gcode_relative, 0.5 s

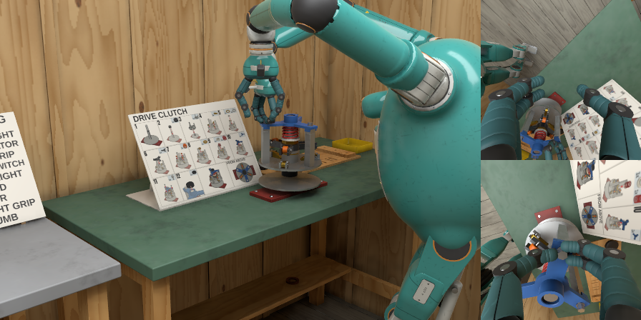R 505 -42 224, -1 -1 -100, 80 -60 0, 6, tips 0 -12 130, 12 8 131, -12 14 131. L 408 239 316, 1 0 -100, 95 33 1, 50, tips 0 34 145, 12 -33 147, -12 -33 146. Base. Camera -167 1655 604, 39 -88 -26, -91 -41 -1

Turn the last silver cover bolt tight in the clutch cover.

T1 G91 G1 X0.6 Y0.4 Z-0.5 A0.1 B-0.3 C-12.4 S0.0
T2 G91 G1 X0.0 Y0.0 Z0.0 A0.0 B0.0 C0.0 S50.0
